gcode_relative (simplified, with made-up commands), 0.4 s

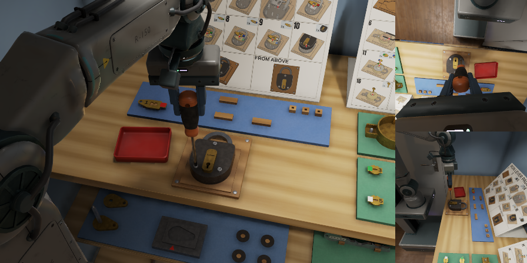R 393 -85 1064, 1 -1 -100, -17 98 -1, 31. Camera -93 -257 1584, 63 21 -75, 25 -97 -6

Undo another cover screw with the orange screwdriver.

G91 G1 X-2.5 Y2.5 Z0.1 A0.1 B0.3 C50.9 S0.1
